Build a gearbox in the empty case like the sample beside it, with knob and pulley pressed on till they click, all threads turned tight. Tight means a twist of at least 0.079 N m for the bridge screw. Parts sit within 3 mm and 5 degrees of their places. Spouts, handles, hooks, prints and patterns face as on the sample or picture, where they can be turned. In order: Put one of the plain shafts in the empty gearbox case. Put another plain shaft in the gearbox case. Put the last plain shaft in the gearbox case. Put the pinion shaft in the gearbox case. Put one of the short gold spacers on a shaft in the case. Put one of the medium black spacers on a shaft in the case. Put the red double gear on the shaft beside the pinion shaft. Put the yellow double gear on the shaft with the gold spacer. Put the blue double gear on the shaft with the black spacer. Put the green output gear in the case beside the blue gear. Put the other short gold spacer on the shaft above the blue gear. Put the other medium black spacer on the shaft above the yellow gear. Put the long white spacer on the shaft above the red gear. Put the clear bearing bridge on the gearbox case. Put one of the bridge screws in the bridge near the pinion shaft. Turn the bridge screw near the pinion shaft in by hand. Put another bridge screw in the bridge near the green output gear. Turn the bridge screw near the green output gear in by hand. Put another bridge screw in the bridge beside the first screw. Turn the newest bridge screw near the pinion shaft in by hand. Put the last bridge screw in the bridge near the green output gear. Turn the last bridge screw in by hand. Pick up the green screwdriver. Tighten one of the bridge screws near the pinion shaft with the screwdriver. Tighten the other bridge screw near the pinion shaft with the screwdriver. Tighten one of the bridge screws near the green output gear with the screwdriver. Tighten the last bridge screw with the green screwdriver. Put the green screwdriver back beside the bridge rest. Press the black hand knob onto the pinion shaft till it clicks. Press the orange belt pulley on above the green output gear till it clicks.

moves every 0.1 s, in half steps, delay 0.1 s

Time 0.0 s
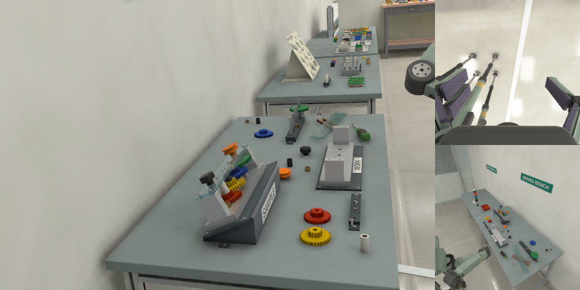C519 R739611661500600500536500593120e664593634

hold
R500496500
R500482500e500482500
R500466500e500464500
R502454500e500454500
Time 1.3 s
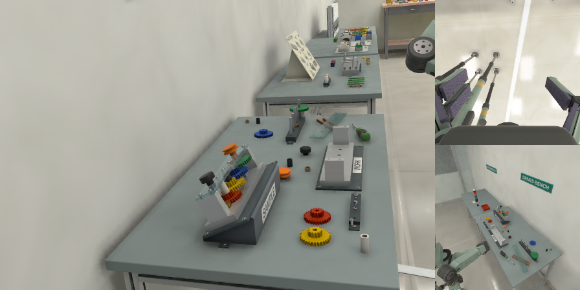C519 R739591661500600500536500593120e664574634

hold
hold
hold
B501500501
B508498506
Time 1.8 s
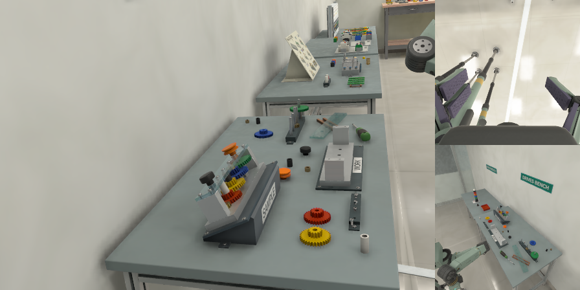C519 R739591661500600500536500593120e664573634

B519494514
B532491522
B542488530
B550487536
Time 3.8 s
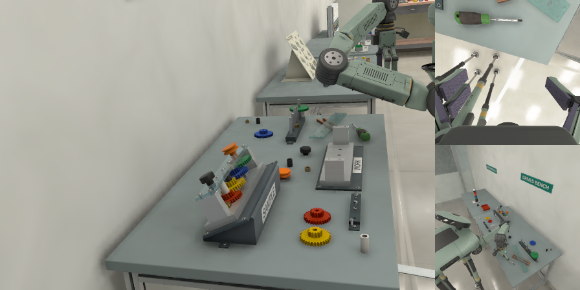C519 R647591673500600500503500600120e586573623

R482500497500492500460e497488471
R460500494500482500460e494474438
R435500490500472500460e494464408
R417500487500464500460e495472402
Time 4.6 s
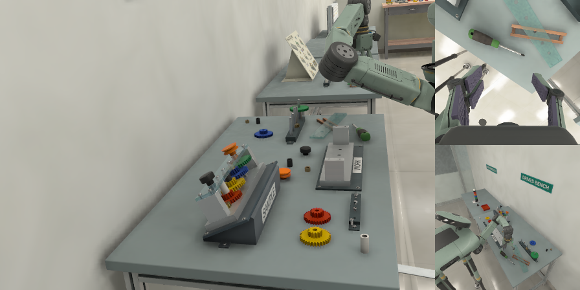C519 R620591669501600500463500593079e585565596

R397500484500456502460
R397500484500454502460
R395500485500454502466
R399500486500456502500
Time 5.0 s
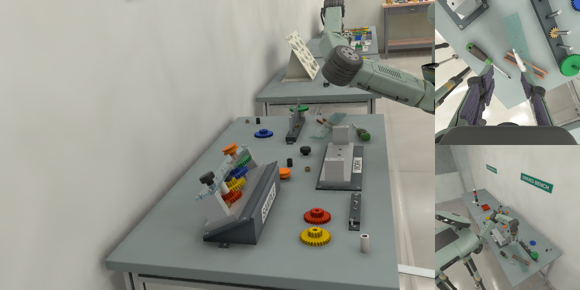C519 R598591665501600500434501575042e585566585

R397504486500454502500
R397510486500452502500
R401522486500450502500
R409536487502452502500
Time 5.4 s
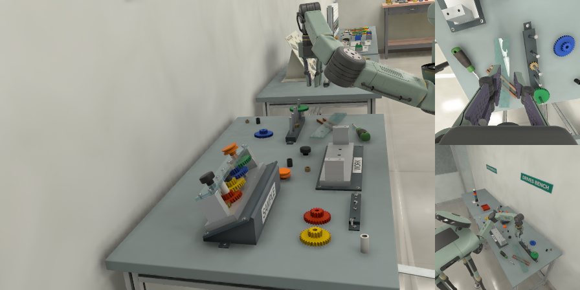C519 R575593662501600500412501548022e586567580

R425548490502470502500
R439558490500488502500
R450566494
R460568496
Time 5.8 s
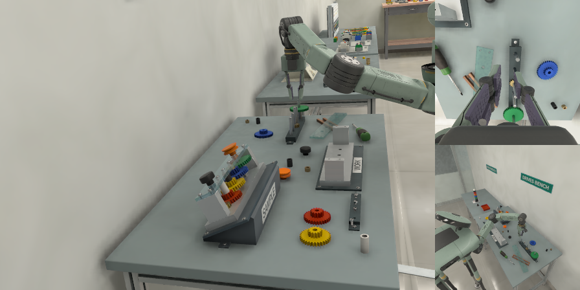C519 R560604660501600500405501530022e584571578

R474558498
R486542498
R494520501
hold
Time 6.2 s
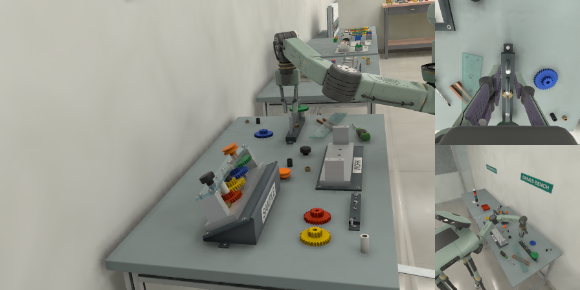C519 R555615659500600500405500530022e582577577

hold
hold
hold
R500514498e503494494
R500528498e508486487
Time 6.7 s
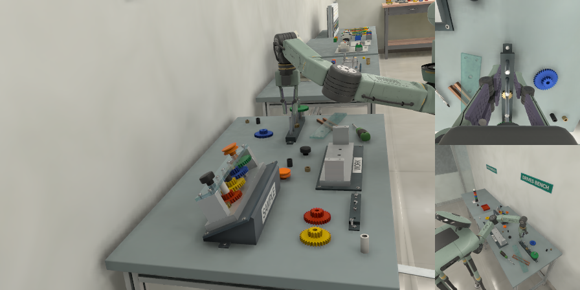C519 R554615659500600500405500530022e582578577

R500536498
R500538500
R500536500
R500530500
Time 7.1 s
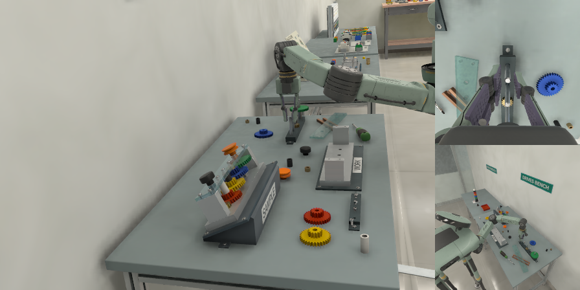C519 R555623659500600500405500530022e583577575

hold
R500506500
hold
R500500500
R500500500500500500478
hold
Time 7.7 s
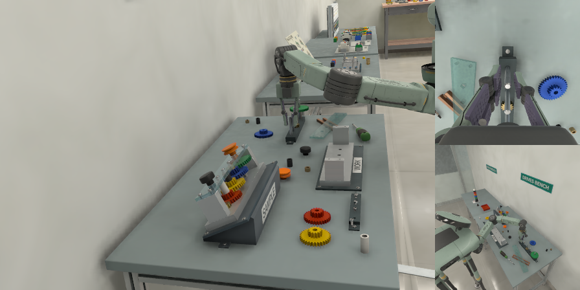C519 R554626659500600500405500530022e582579574

hold
hold
hold
hold
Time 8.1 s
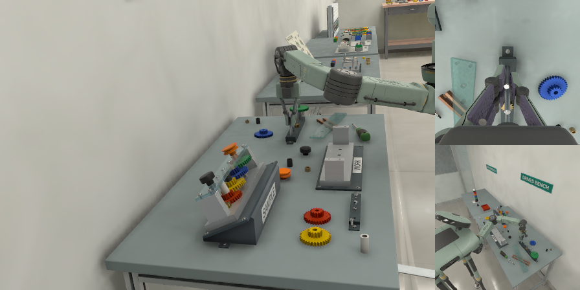C519 R554626659500600500405500530009e582579574

hold
hold
hold
hold
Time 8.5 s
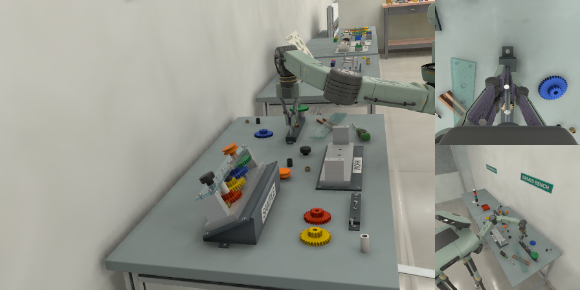C519 R554626659500600500405500530008e582579574

R500480500
R500460500
R503438494
R506426489
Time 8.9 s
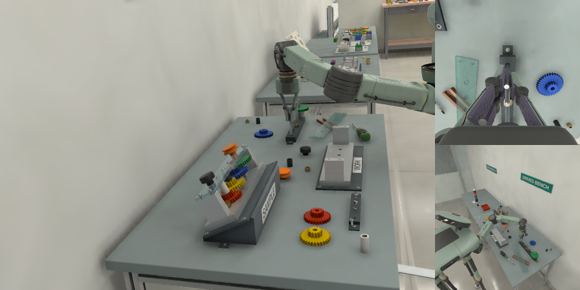C519 R555621659500600500405500530008e583577575

R509420479
R513424468
R522440449
R531458430
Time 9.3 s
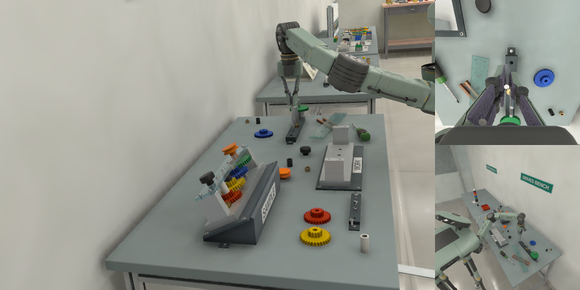C519 R557604653500600500405500530008e586570573

R536476417
R539488405
R544496402
R544500404
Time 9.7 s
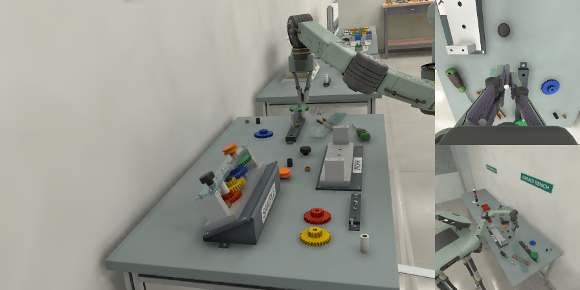C519 R565599634499600500405499530008e594568557

R541500405e562502417
R542502403e576492417
R544508404e575506421
R543516406e581510424
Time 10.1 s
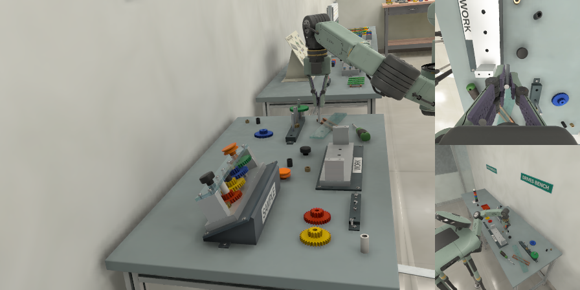C519 R575599614499600500405499530008e607569538

R535530419e581508436
R529544434e567520446
R522562453e549528459
R513570472e545510471
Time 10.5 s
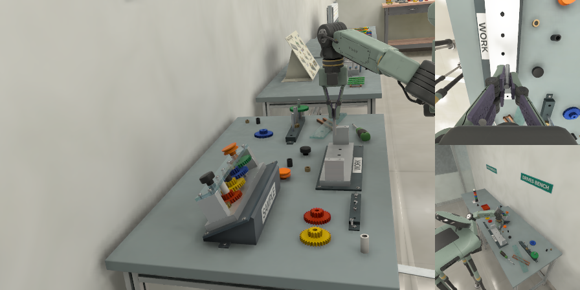C519 R582607597499600500405499530008e624572523

R507560483e531504483
R503542492e514508490
R500522498
R500506500
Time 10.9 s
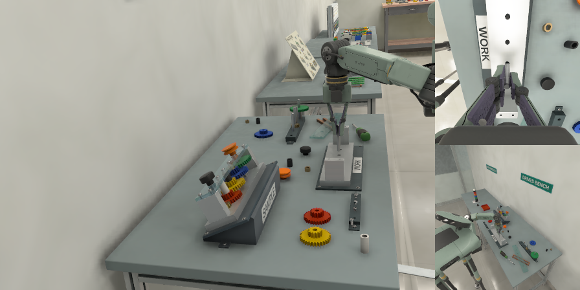C519 R583619594500600500405500530008e630575519

hold
hold
R500508498
R501514496
R500516498
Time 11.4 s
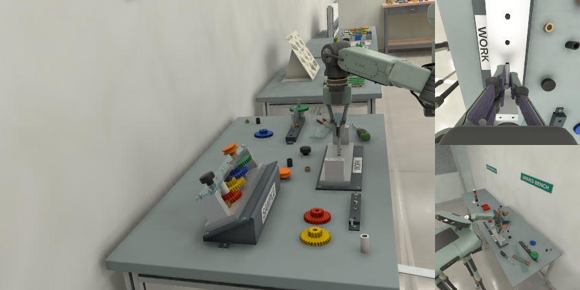C519 R583620594500600500405500530008e630575519

R500512500
R500512500
R500514500
R500516500
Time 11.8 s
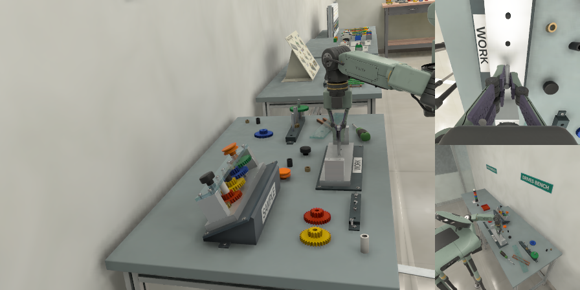C519 R583623594500600500405500530008e630577518

R500514500
R500508500
hold
hold
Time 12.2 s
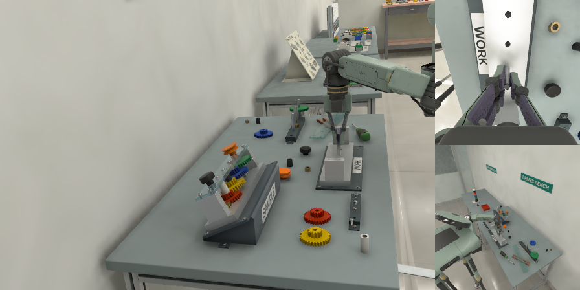C519 R583626594500600500405500530008e630578518

R500500500500500500513
hold
hold
hold
hold
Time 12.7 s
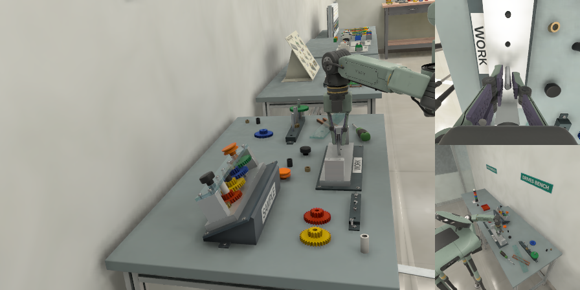C519 R583626594500600500405500530019e630578518

hold
hold
hold
hold
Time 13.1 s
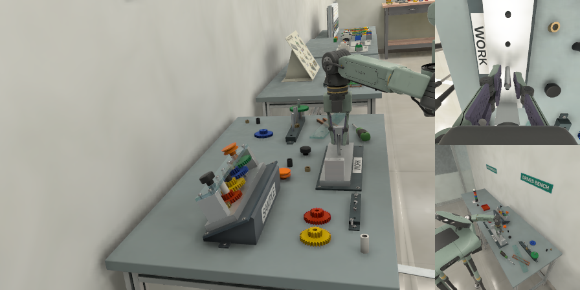C519 R583626594500600500405500530021e630578518

R500482500
R500462500
R499440506
R495432517
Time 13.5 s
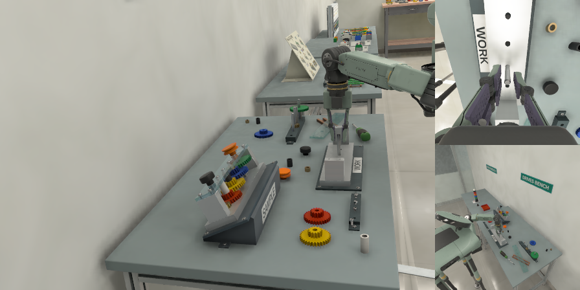C519 R583622594500600500405500530021e630577518

R484450548
R473478579
R469494594
R470500599
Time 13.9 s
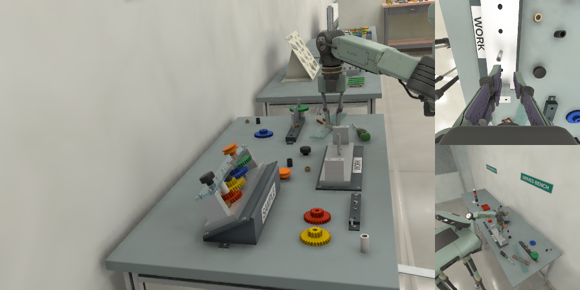C519 R580611604500600500405500530021e622569526

R467500602e419490576
R467500602e414508579
R468502600
R468502600
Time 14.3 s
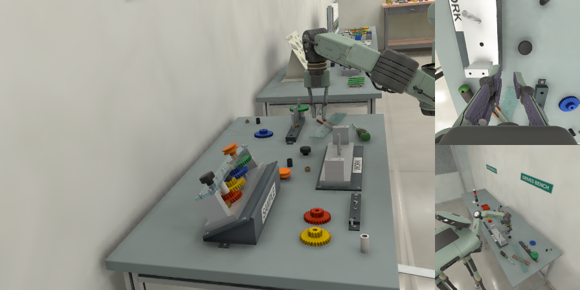C519 R573611625500600499405500530021e605566542

R467500602
R466500600
R466500600e446524595
R468500598e450532595
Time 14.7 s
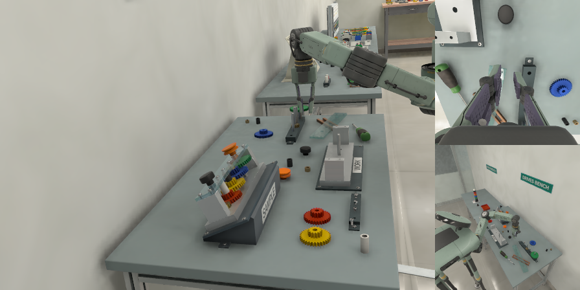C519 R566611647501600499405501530021e593564562

R469506594
R472508587
R481516558
R489524531
